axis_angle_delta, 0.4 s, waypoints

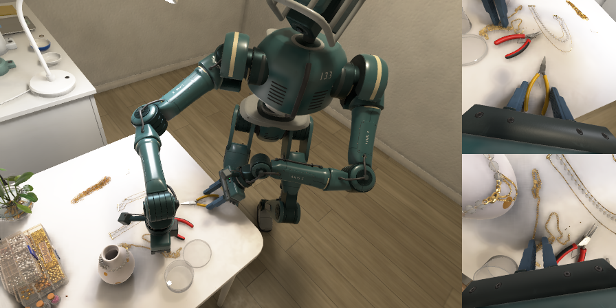R 536 -341 17, 1 -5 -100, -96 -28 1, 13. L 363 -226 17, 21 -67 -71, -95 -30 0, 45. Camera 856 -214 784, -68 4 -74, -8 99 13

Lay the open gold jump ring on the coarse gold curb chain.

right position: 0.0 0.0 1.2
left position: 0.0 0.0 0.0; gripper: 3.0
